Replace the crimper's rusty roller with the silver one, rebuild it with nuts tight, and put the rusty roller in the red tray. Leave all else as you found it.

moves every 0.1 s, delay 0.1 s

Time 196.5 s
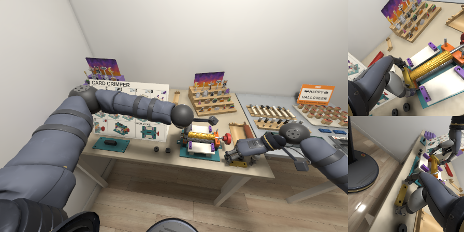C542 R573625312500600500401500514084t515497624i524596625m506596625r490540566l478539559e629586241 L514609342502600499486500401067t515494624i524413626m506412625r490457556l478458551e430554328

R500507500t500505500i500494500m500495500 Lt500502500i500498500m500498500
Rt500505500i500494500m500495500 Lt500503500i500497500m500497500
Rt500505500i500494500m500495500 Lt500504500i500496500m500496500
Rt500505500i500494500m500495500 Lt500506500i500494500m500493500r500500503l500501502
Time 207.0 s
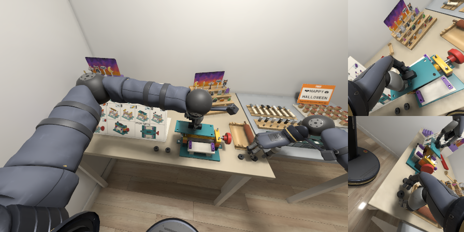C542 R595621318500600500401500514036t515522624i524572625m506572625r490540567l479539560e630581241 L528595339500600499486499401012t515467625i524440626m506439625r490458556l478458551e446545330

L510506501
hold
hold
hold
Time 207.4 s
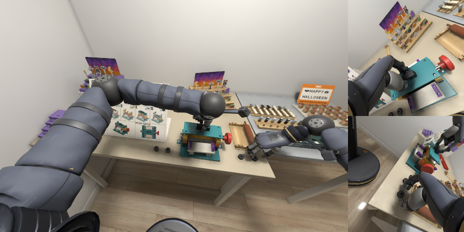C542 R595621318500600500401500514036t515522624i524572625m506572625r490540567l479539560e631581241 L533597339500600500486500401012t514467625i524440626m506439625r490458556l478458551e449546330

L499499499501499498500
L499500498502498496500
L500502499t503475490m500511495r500499500
L500503499
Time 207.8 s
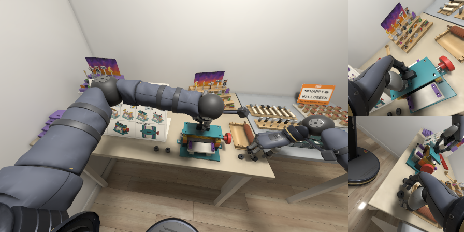C542 R595621318500600500401500514036t515522624i524572625m506572625r490540567l479539560e631581241 L533597339504600501488502401012t514467625i524440626m506439625r490458556l478458551e448547330

L500502499
L500502499t503476491
L500503500
L500503500
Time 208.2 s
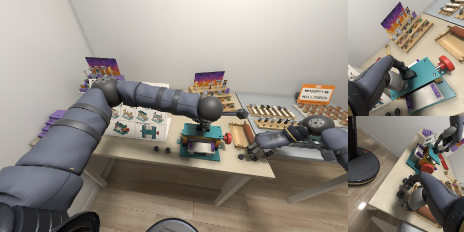C542 R595621318500600500401500514036t515522624i524572625m506572625r490540567l479539560e631581241 L533599339504600501488502401012t515467625i524440626m507440625r490457556l478458551e448548330

Lm499511496
hold
hold
L500503499
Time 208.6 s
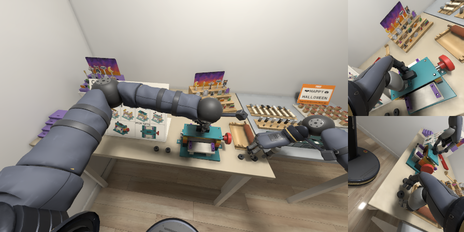C542 R595621318500600500401500514036t515522624i524572625m506572625r490540567l479539560e631581241 L533600339503600501488502401012t515467625i524440626m507439626r490457556l478458551e449548330

L500507499
L500507499
L500505500
hold
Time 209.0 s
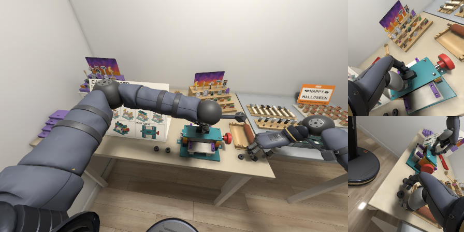C542 R595621318500600500401500514036t515522624i524572625m506572625r490540567l479539560e631581242 L533602339504600502488502401012t515467625i524440626m507440625r490457556l478458551e449549330

R500500500
hold
hold
L499500500
L499498499
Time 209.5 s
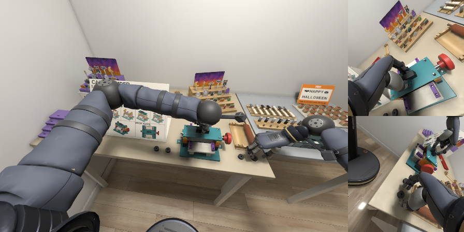C542 R595621318500600500401500514036t515522624i524572625m506572625r490540567l479539560e631581242 L533602339504600502488502401012t515467625i524440626m507440625r490457556l478458551e449549330

L499497500
Le499496500
L500500499
L500502499
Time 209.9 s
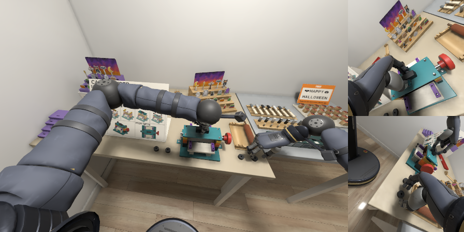C542 R595621318500600500401500514036t515522624i524572625m506572625r490540567l479539560e631581241 L533602339504600501488502401012t515467625i524440626m507440626r490457556l478458551e448549330

L500503500
L500503500
hold
hold
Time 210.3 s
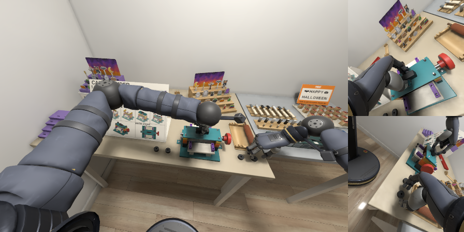C542 R595621318500600500401500514036t515522624i524572625m506572625r490540567l479539560e631582241 L533603339504600501488502401012t515467625i524440626m507440626r490457556l478458551e449550330

L499501499t503482494i498511496m499508496
Lt501494499i499504499m500503499
Lt500501500i500499500m500499500
Lt500502500i500498500m500498500
L500501500t500503500i500497500m500497500
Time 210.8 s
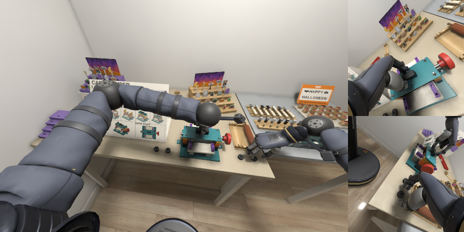C542 R595621318500600500401500514036t515522624i524572625m506572625r490540567l479539560e631582241 L533603339504600502488502401016t515469625i524438626m507438626r490457556l478458551e448550330

Lt500504500i500496500m500496500
Lt500510500i500491500m500492500r500501502l500501501
Lt500511499i500493499r500502506l500502505
Lt500510499i500496499r500501504l500501504
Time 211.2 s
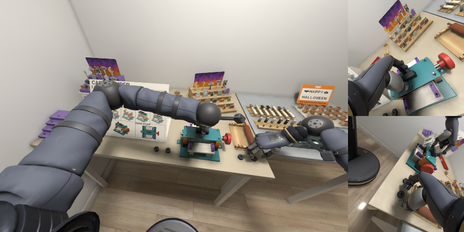C542 R595621318500600500401500514036t515522624i524572625m506572625r490540567l479539560e631582241 L533603339504600501487502401030t515476624i524430626m507430626r490458559l478460553e449550330

Lm499499500l500501502
L500498500t500501500r500500502l500500502
L499490500t500497501
L497481500500501500500t500498501i500498500m500498500
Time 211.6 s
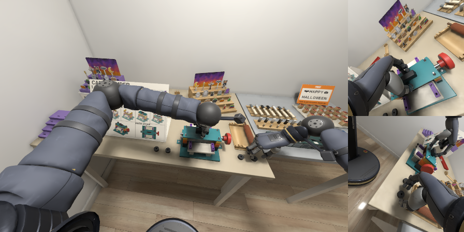C542 R595621318500600500401500514036t515522624i524572625m506572625r490540567l479539560e631582241 L533602339503600501487502401036t515480624i524429625m506430626r490459562l478460557e448549330

L487479498500510500500r500500502l501500502
L474482496500521501500e456488496
L460489495500532501500r500500502
L451496494500539501500l500500501
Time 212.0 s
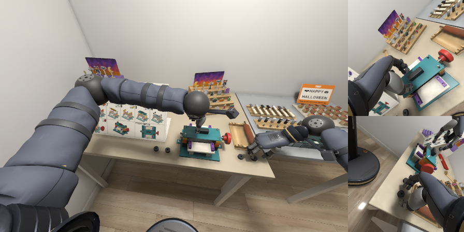C542 R595620318500600500401500514036t515522624i524572625m506572625r490540567l479539560e630581242 L522593338502600501459502409036t515479625i524427625m506428626r490459564l479460558e430544328

L448500493500541500500r500501501
L450501492500541501500r500501501l500501501e425504466
L454500493500539501500e441500465
L458499494500536501500
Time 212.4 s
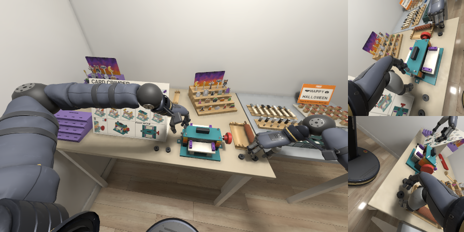C542 R595620318500600500401500514036t515522624i524572625m506572625r490540567l479539560e631581242 L501593334501600500414501449037t515479625i524427625m506428626r490460566l478461560e399547315

L459501495500534500500
L459502496499535500500
L461505496499534501500
L470513496500526501500
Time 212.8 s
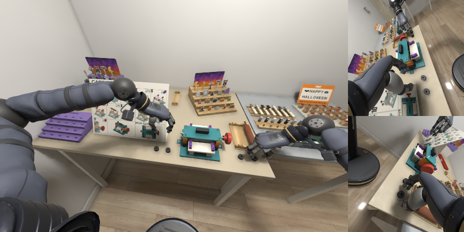C542 R595620318500600500401500514036t515522624i524572625m506572625r490540567l479539560e631581241 L483595332501600500400501498037t515479625i524427625m506428626r490460566l478461560e386552304

L480522497500517501500
L489530498500509501500
L496536500
L499537500
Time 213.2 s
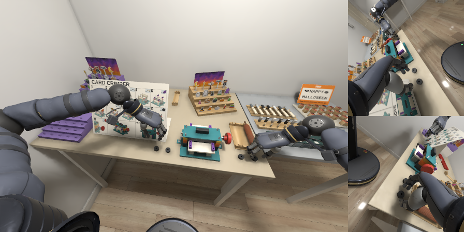C542 R595621318500600500401500514036t515522624i524572625m506572625r490540567l479539560e631581242 L477607331500600500401500514037t515479625i524427625m506428626r490460566l478461560e384557301

L500535500
L500529500
L500521500
L500510499
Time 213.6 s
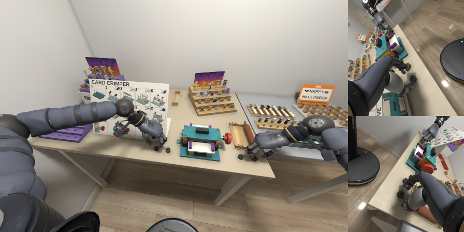C542 R595621318500600500401500514036t515522624i524572625m506572625r490540567l479539560e631581241 L477620331500600500401500514037t515479625i524427625m506428626r490460566l478461560e384561301

hold
L500500500
hold
R500501500 L500501500
R499507501 L501507500
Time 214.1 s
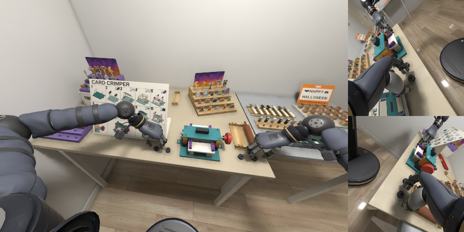C542 R595621318500600500401500514036t515522624i524572625m506572625r490540567l479539560e631581241 L477620331500600500401500514037t515479625i524427625m506428626r490460566l478461560e384561302

R498513501 L502512499
R498515500 L501514500
R499513500t500505500i500496500m500495500 L500513500t500494500i500505500m500506500
R500507500 L500508499
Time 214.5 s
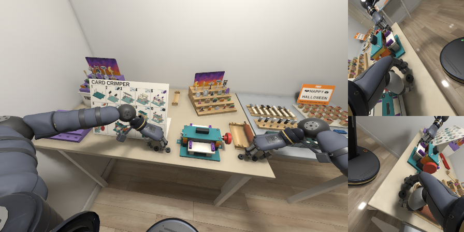C542 R594626318500600499401500514035t515522624i524572625m506572625r490540567l479539560e630584241 L478626331500600500401500514036t515479625i524427625m506428626r490460566l478461560e385563302

Rt500505500i500496500m500495500 Lt500494500i500505500m500506500
Rt500505500i500496500m500495500 Lt500494500i500505500m500504500
Rt500504500i500496500 Lt500498499i499501500m500501499
Rt500501500i500501500m500499500 Lt501488497i499505499m500506498r500500499l501499498
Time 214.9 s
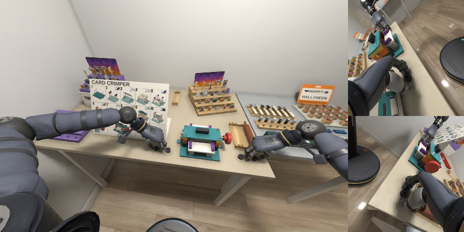C542 R594627318500600500401500514023t515527625i524567625m506565625r490540567l479539560e630584242 L478627331500600500401500514022t515472625i524434625m506435626r490460566l478461560e385564302

Rt501509497i499497499m500496498r500500499l500500499 Lt502479493i498510497m500511496r500500497
Rt501519495i499492498m500491497r500500497l500500497 Lt502479493i499511497m500511496l501500497
Rt502521493i499489497m500489496l501500497 Lt501485496i499508498m499509497r500500497l500500497
Rt501515495i499492498m500492497r500500497 Lm499508497r500500497
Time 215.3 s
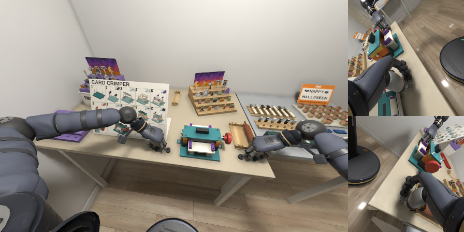C542 R594627318500600500401500514018t516532624i523565625m506563625r490540565l478539558e630584241 L478627331500600500401500514017t516469624i524436625m507437625r490460563l479461557e385564302

R500498499i499492498r500500497l501501498 L500497500t501485495r500500497l500500498
R500489500t501514496r500500497l500500498 L499488500t501486496i499507498m500507497r500500497l501499498
R500477500r500500497l500500498 L500476500t500488497i499506499m500506498l501499498
R500465500r500500497l500500498 L500463500t500490497m500505498r500499497l500499498e499486500
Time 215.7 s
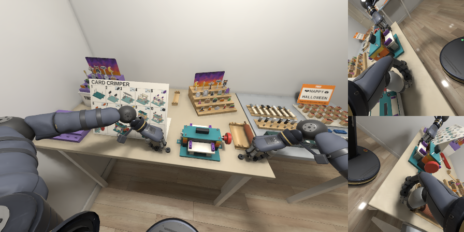C542 R594624318500600500401500514017t516531624i524565625m507563625r490540561l479540555e630582242 L478623331500600500401500514017t516469624i523436625m506437625r491460559l479460554e384562302

R500457500t501514496i499493498m499493497l500501498 L500454500t500491497i499505498l500500498e499484500
R498453501t501513496i499494498r500501497l500501498 L503451501t500492498i500503499m500504499l500499498e500484502
R493454503500498500500t501511497m499494498l500501498 L508454503499497500500t500494498m500503499r499499499l500499499
R481462511500494500500i499495499m500495498 L517465508499484500500t500490497i500504499m500504498
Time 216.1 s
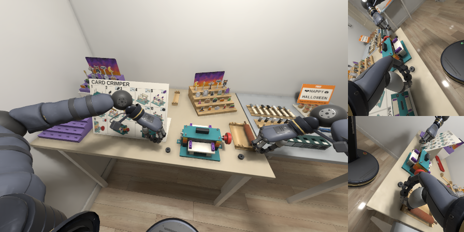C542 R594604319500600500401500514018t515531624i524565625m506562625r490541558l479541552e631576246 L479603332500600500401500513018t515470624i524436625m506437625r491459557l479459551e385555303

R469472519500489500500r499501499l500501499 L526477513500471500500m500505498r499498499
R461486524500486500500i499494499e479497544 L532489515500465500500i499505499
R459496525500486500500e476497543 L535496516500463500500t501487496i499507498m500507497
R458500525500486500500t500510497i499495498r500502499e472499542 L538500517500461500500t501484496i499508498m500508497
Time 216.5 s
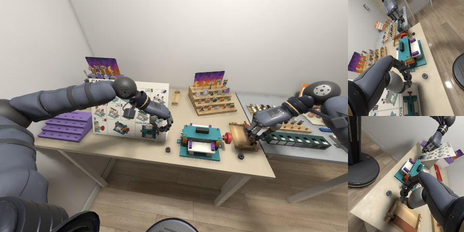C542 R580595327500600500400500497018t516531624i524565625m506563625r490542557l478542551e623575264 L490595337500600500405499470018t515469624i524436625m506437625r490457556l478458551e393550310

R457501526500486500500t500509497m500496498e468497542 L540500517500460500500t501483494i499509497m500509496e543501531
R457500526500486500500t500509498m500496499 L540500518501461499500t501483495
R457500525501486500500t501511497m500495498 L539501518501461499500t501485496i498507498m499508497
R464503520501488500500t501515495i499493498m500493497 L532503514501467500500t501486496
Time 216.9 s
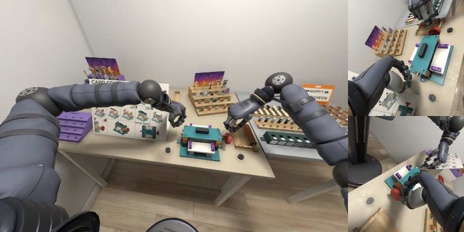C542 R561595338500600500403500475018t515531624i523564625m506563625r490543556l478542551e607573282 L507595345500600499437500422017t515469624i524436625m507437625r490457556l478458551e414549323

R478508512500493500500t502516495 L520509508501479500500t501487496i499506498m499507498
R490509505500497500500i499492498 L510510504500490500500t501490497i500505498m500505498
Rm499492497 L503506501t500493498i500503499m500503499
R499501500 Lt500494498
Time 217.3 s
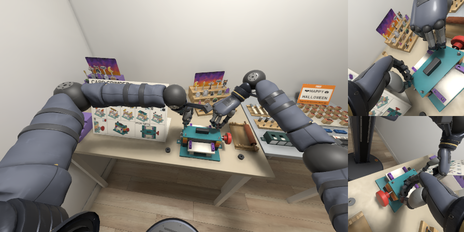C542 R552598343500600500406500466017t515531624i523565625m506563625r490543556l478542551e601573286 L515597348501600500461500408018t515470624i524436625m506437625r490457556l478458551e423550327

L499500499501500500500t501491498i499504499m500504498
Lt501489497i499505499m500506498
Rt501514496m500494498 Lt501487497i499506499
R501500500 L500501500t501487496i499507498m500507497
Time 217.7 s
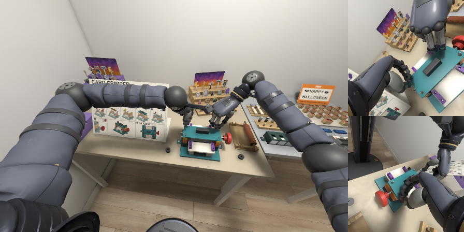C542 R552598343500600500406500466017t515531624i523565625m506562625r490543556l478542551e601573286 L515598348500600500461501408018t515470624i523436625m506437625r490457556l478458551e423550327

R501502501498500501500i499493498 L499503499501500499500
R501504502497500501500t501513496 L499504499t500490497i499506498m500506498
R500504501498500500500 L500504500501500499500i499505499
R500504500t501512497m500494498 L500504500m500505498
